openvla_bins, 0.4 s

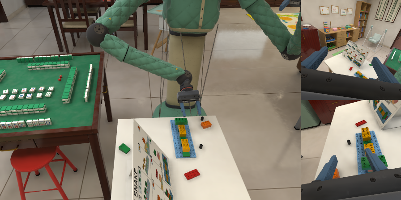R 213 70 1139, 14 92 -37, -99 10 -11, 70. L 562 -346 843, -68 57 -47, -71 -34 62, 110. Camera 852, 0 -79 -62

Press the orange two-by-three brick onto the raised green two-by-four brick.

186 135 146 142 98 111 163 128 128 128 128 128 128 255
